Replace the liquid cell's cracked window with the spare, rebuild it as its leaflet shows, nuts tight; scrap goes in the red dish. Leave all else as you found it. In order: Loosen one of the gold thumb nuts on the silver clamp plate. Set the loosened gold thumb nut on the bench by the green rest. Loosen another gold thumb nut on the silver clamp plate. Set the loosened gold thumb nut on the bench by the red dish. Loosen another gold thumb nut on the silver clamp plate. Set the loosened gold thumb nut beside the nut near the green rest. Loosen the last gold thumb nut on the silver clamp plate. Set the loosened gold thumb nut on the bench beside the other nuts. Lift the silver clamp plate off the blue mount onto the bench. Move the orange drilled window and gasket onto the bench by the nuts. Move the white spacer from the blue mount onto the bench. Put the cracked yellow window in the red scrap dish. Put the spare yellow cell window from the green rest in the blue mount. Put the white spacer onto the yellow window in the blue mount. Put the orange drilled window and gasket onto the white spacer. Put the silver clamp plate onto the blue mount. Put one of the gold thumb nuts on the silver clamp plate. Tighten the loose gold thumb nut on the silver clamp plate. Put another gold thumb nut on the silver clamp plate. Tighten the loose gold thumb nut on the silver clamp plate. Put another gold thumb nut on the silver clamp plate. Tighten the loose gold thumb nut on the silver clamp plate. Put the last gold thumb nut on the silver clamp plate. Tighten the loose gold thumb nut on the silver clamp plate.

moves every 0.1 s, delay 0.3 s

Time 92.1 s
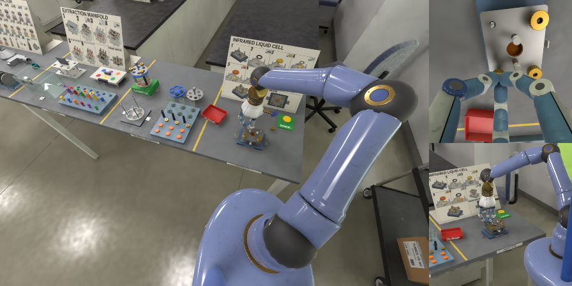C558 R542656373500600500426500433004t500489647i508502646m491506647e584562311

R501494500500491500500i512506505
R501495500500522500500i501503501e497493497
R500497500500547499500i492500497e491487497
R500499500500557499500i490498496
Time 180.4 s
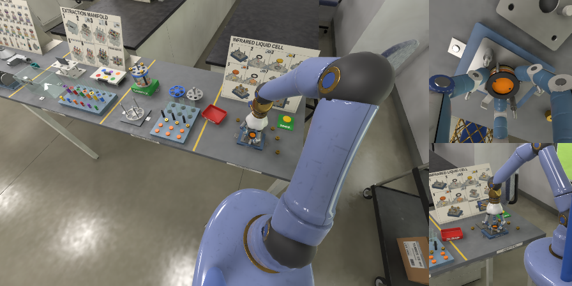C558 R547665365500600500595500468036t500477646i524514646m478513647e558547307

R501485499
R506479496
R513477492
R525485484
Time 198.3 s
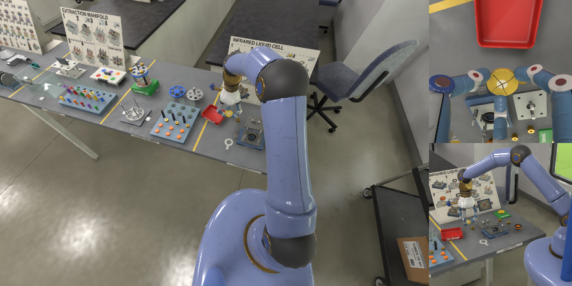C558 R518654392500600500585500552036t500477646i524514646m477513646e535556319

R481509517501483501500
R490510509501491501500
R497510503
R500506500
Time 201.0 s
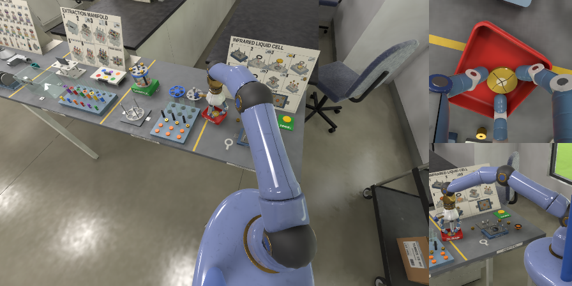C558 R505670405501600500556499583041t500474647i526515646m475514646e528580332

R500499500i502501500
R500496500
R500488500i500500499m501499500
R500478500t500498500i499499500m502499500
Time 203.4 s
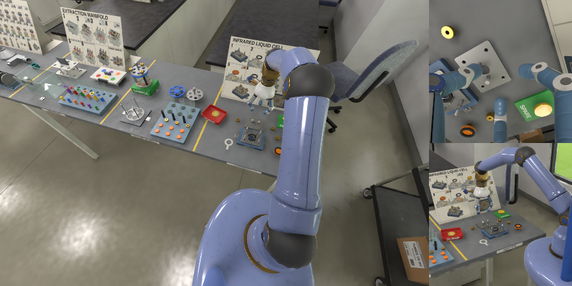C558 R562654398500600500598500517053t500466647i529517647m470517646e552562323

R554501494500522500500
R545506495500518499500
R525514497500510499500
R511514499500504499500
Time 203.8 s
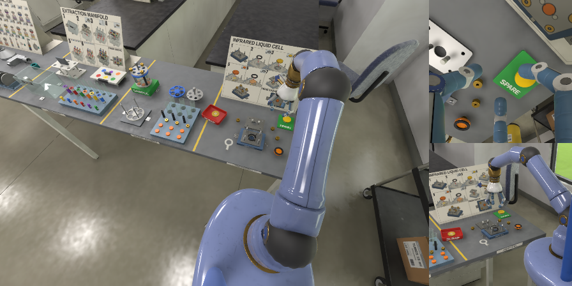C558 R587654395499600500598501482053t500466647i529517647m470517646e561564323

hold
hold
hold
hold
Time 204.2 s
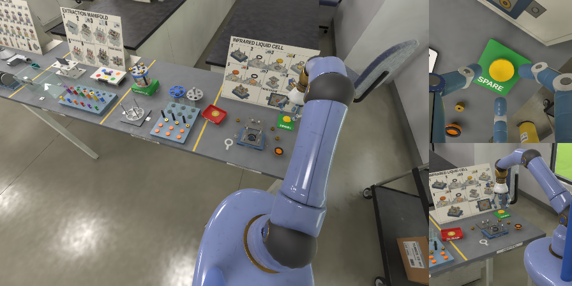C558 R597659394500600499595500468053t500466647i529517647m470517646e566568325

R499511498
R498522496
R499521498
R499515499
R500510499501501500500
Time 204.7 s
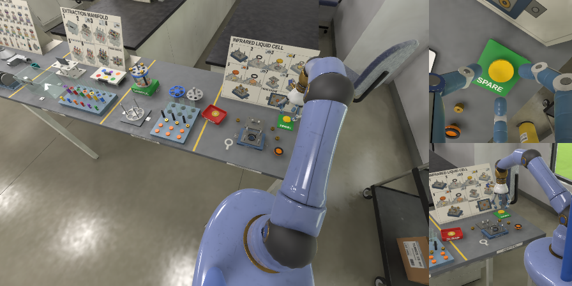C558 R597661394500600500595500469053t500466647i529517647m470517646e566569325

R500506500
hold
hold
hold
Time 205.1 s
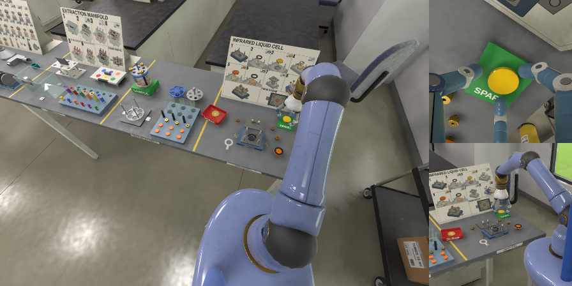C558 R596668393500600500595500468053t500466647i529517647m470517646e567571326

Rt500503500i498498500m502499500
Rt500505500i496497500m503498500
Rt500505500m503498500
Rt500505500i496498500m503498500
Rt500505500i496498500m503498500
Rt500505500i495498500m503498501
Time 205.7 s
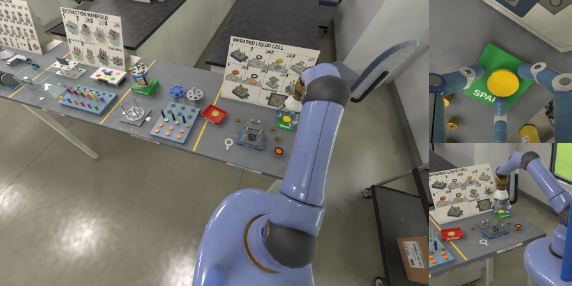C558 R596669393500600500595500468049t500468647i528516647m471517646e567571326

Rt500505500i495498500m503498501
Rt500502500i499500500m500501500
Rt500504499i494497498m505497498
Rt500508496i489493495m511494495
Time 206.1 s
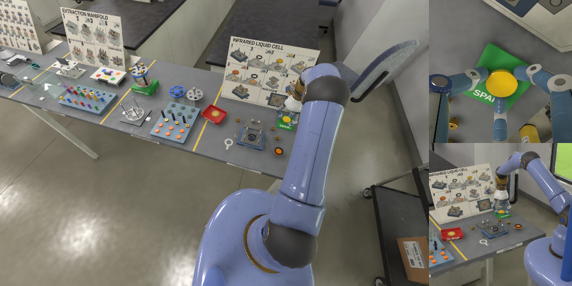C558 R596669393500600500595500468039t500474647i524514647m474515646e567571326

Rt500511495i485491493m515491494
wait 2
R500496500
R500491500t500508497i489494495m511493495
R500485500t500506497i491495496m509495496
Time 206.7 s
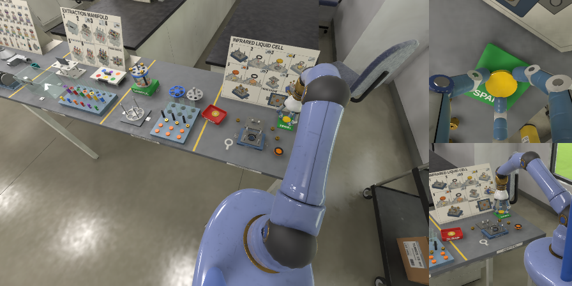C558 R596669393500600500595500468036t500477646i522513646m476514646e567571326

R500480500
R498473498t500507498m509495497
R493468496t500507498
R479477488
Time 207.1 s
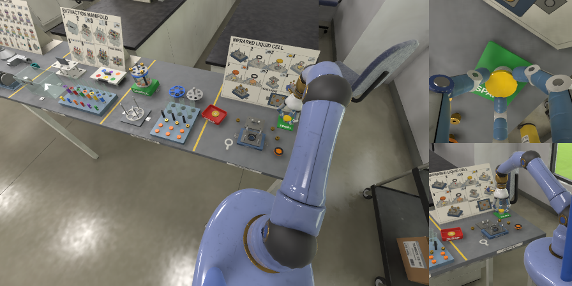C558 R596665393500600500595500468036t500476646i522513646m476514646e566569325

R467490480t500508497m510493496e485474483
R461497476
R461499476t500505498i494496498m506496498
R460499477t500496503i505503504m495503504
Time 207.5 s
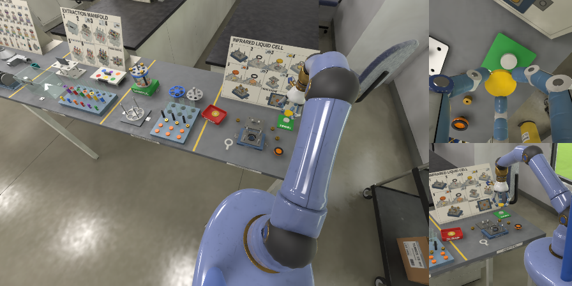C558 R592654391500600501595500468035t500476646i521512646m476515646e563561321

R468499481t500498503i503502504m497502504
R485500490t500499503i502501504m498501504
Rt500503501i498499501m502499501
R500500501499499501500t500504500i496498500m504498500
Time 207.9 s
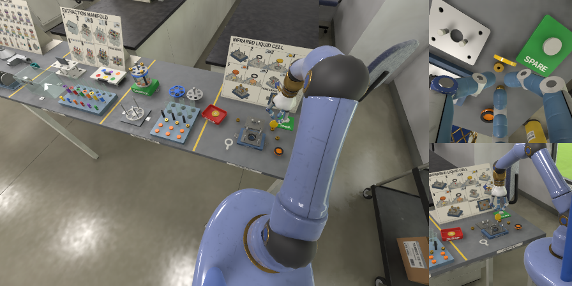C558 R574653381500600501595500468016t500484644i513507643m485508643e554550312

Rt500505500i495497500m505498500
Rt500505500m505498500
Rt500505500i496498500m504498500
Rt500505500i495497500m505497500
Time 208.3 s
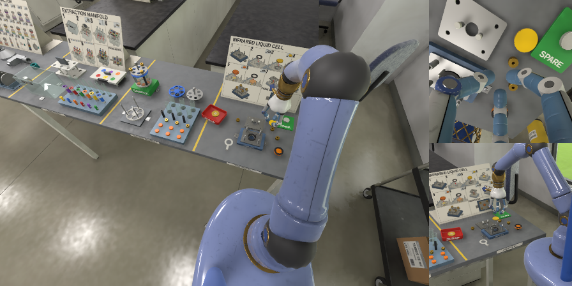C558 R570653378500600501595500468018t500484647i514508647m484509647e553549311

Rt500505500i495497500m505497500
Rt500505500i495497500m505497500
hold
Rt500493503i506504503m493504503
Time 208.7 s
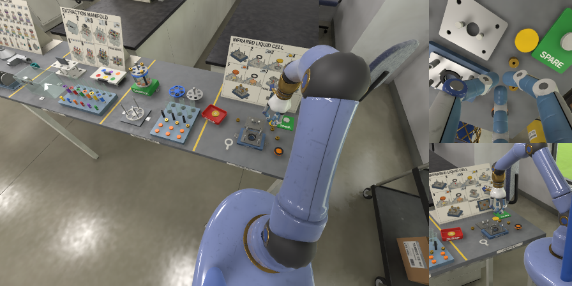C558 R570653378500600500595500469007t500490647i510505647m489507647e553549311

Rt500473507i525514507m473516507
Rt500446504i550529503m454526504
Rt500440498i553530497m453527499
Rt500459495i538522494m465520495
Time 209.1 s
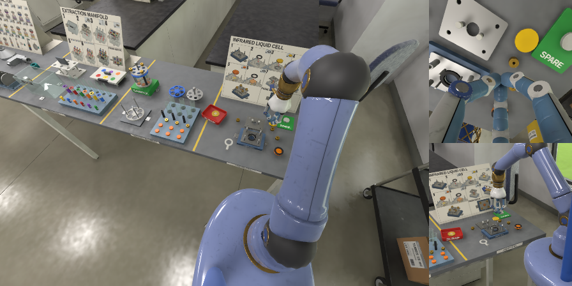C558 R570653378500600500595500469002t500492648i508505648m491505648e553549311

Rt500474494i524513493m475514493
Rt500488496
Rt500494498
Rt500497499
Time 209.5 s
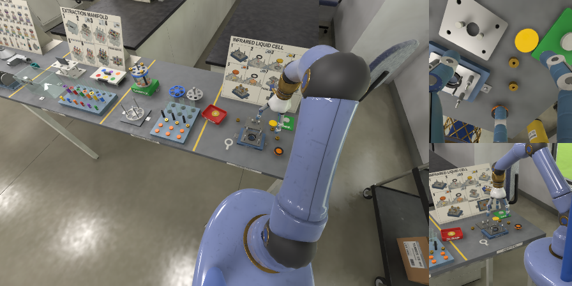C558 R570653378500600500595500469120t500430651i559534651m443533651e553549311

hold
Rt500505500i498499500m502499500
R503503504500499500500t500513500i493496500m507496500
R506506508500498500500i490495500m510494500
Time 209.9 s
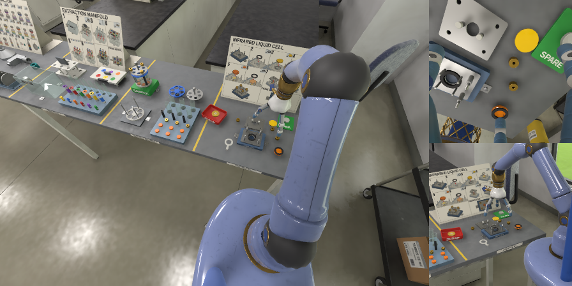C558 R570653378500600500595500469142t500419647i571540647m429541647e553549311

R508508510500497500500t500509499i491495499m509495499
R509509510500497500500t500506499i491495499m509495499
R509509511500497500500t500505500i491495500m510495500
R509509511500497500500t500505500i490494500m511494500
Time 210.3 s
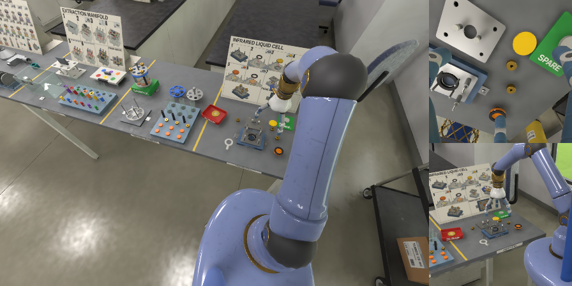C558 R571655380500600500595500470130t500429647i564537647m436537647e554550313

R509509510501497500500t500505500i489494500m511494500
R509508510501497499500t500507500i490494500m510494500
R507507509t500508500i490494500m510494500
R506506508500498500500t500508500i489494498m510494497
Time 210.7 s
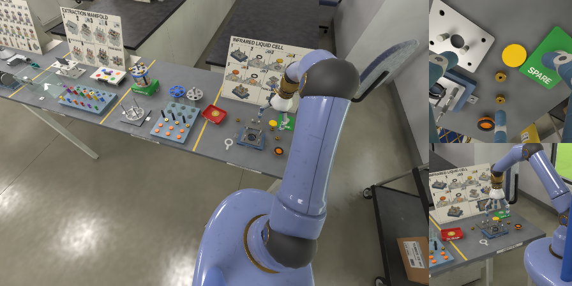C558 R576659385499600499597500475108t500436647i553531647m448530647e556556318

R504504505t500508500i490494494m510494493
Rt500508500i490494490m510494489
Rt500508500i491495488m505497494
Rt500511494i496498494m504498494
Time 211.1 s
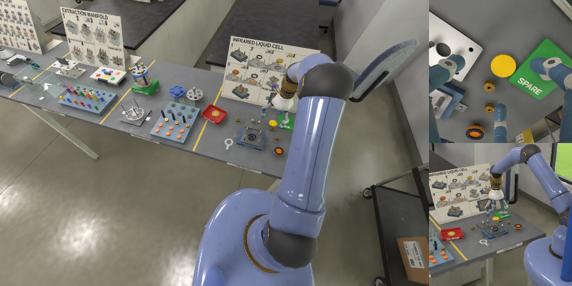C558 R579662389500600499598500478083t500445647i541523646m460523646e559560321

Rt500512491i497499496m503498496
Rt500512488
Rt500508495i497498498m502498499
Rt500499501i500500499m500500499
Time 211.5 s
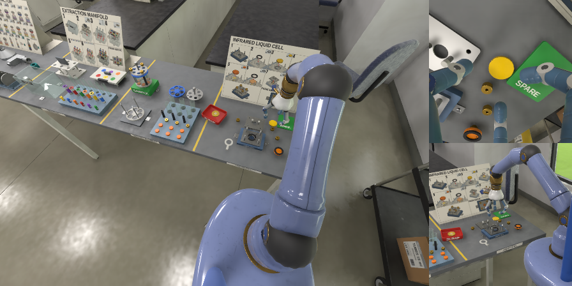C558 R579662389500600500598500479059t500456646i529516634m470518637e559561321

Rt500500499
Rt500501498i499499499m501500499
Rt500503498i496497498m505498498
Rt500501498i501500500m500501500
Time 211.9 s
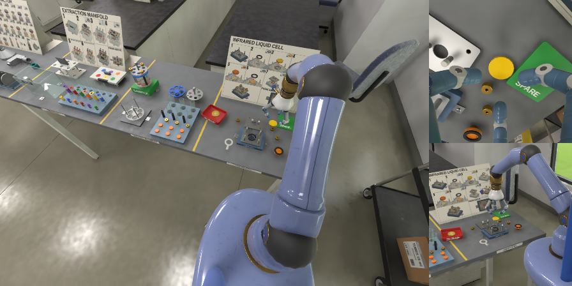C558 R579662389500600500598500479048t500467637i527516633m472516633e559561321

Ri502501501m499501500
hold
R500500500500490500500t500500499
R500502500501468500500
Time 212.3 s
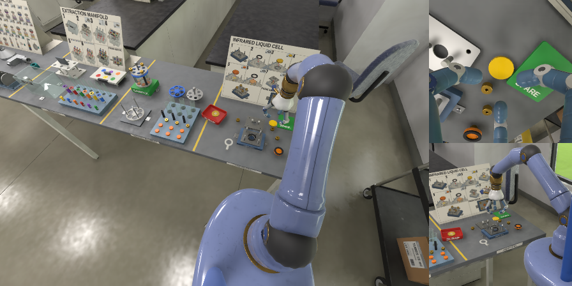C558 R579662389500600500598500479045t500468635i525514632m475515632e559561321

R500504500501452500500
R500504499500447500500
R500503499500447501500
R500503500500447501500
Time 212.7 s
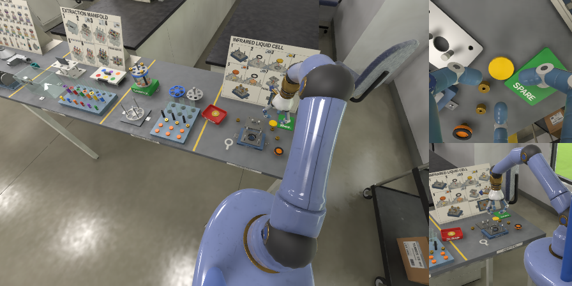C558 R579663389500600500600500501048t500468633i528516633m473516632e560561321

R501503500501446500500
R500504500501447500500
R500504500500447501500
R500504500500446501500
